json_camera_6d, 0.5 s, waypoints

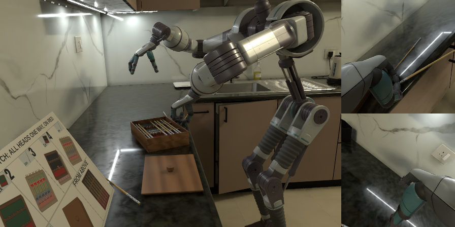R -155 -253 1686, 4 96 28, -98 9 -16, 119, tips 21 -14 152, 30 130 154, 6 130 154. L 58 55 1504, 4 96 28, 97 3 -24, 0, tips 24 -47 133, 28 -68 135, 9 -53 85. Base. Camera 1284, -4 -96 -28
{"right": {"position": [-0.155, -0.253, 1.686], "rotation": [0.178, 0.267, -0.947, -0.983, 0.086, -0.160], "gripper": 0.119, "thumb": [0.021, -0.014, 0.152], "index": [0.030, 0.130, 0.154], "middle": [0.006, 0.130, 0.154]}, "left": {"position": [0.058, 0.055, 1.504], "rotation": [0.243, -0.279, 0.929, 0.969, 0.032, -0.244], "gripper": 0.000, "thumb": [0.024, -0.047, 0.133], "index": [0.028, -0.068, 0.135], "middle": [0.009, -0.053, 0.085]}, "base": [0.000, 0.000, 0.000]}

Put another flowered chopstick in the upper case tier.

{"right": {"position": [-0.155, -0.252, 1.686], "rotation": [0.178, 0.267, -0.947, -0.983, 0.086, -0.160], "gripper": 0.119, "thumb": [0.021, -0.014, 0.152], "index": [0.030, 0.130, 0.154], "middle": [0.006, 0.130, 0.155]}, "left": {"position": [0.058, 0.038, 1.499], "rotation": [0.242, -0.307, 0.920, 0.969, 0.027, -0.245], "gripper": 0.000, "thumb": [0.025, -0.050, 0.131], "index": [0.028, -0.066, 0.134], "middle": [0.009, -0.054, 0.082]}, "base": [0.000, 0.000, 0.001]}
